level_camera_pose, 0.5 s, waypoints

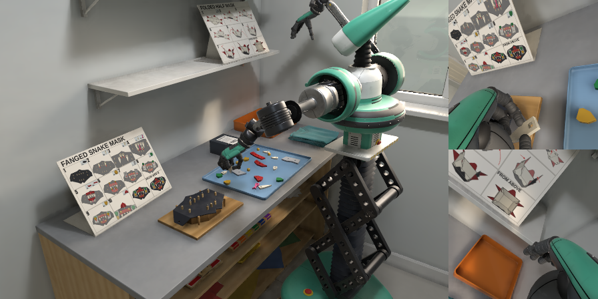R 405 257 2050, 0 100 0, -78 0 62, 96, tips 15 -12 123, 21 106 124, 4 106 125, -13 107 122, -28 104 102. L 10 717 1419, 0 100 0, 100 0 5, 5, tips 18 -33 106, 18 -60 108, 6 -45 63, -11 -43 56, -22 -42 51. Base. Camera 827, -1 40 92, 100 2 0
R601564762500600500422500562096t500500500i500500500m500500500r500500500l500500500 L503679605500600500600500505005t500500500i500500500m500500500r500500500l500500500 B500500500

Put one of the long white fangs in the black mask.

R601564763 L476680570499600499579501561000t501495498i501506497
